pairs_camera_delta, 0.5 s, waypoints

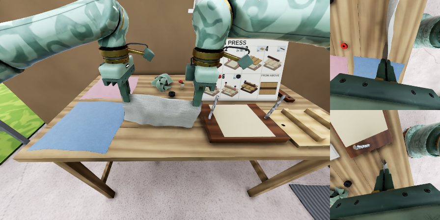R 101 -27 354, 0 75 66, -12 65 -75, 2. L -128 -41 372, -1 75 66, -11 65 -75, 2. Base. Head -3 41. Camera 360, 0 -75 -66

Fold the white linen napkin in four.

R: position x=+6 y=+19 z=-37 rotation rx=+0.1 ry=+14.2 rz=+12.2 grip=-2 | L: position x=+29 y=-30 z=+18 rotation rx=+1.2 ry=+16.4 rz=+9.8 grip=-2 | base forward=+0 left=+0 turn_left=+0.0
